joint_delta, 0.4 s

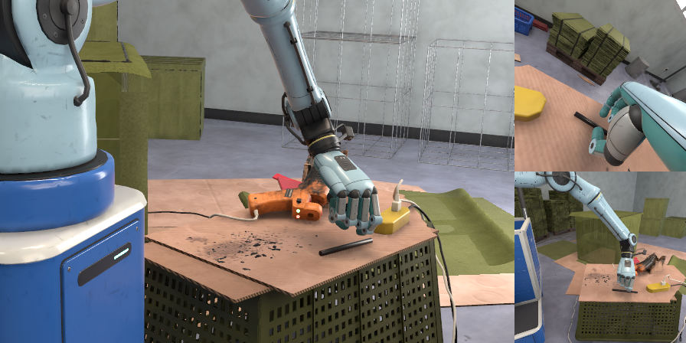R joints -83 71 11 55 143 -66 -43, 463 751 400, 0 0 -100, 85 -52 0, 12, tips 21 35 128, 21 77 130, 7 52 88, -12 48 79, -25 46 71. Camera 740 -662 869, -31 92 -24, 94 33 4

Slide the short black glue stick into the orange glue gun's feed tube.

R501503502500498505503500t500500500i500500500m500500500r500500500l500500500
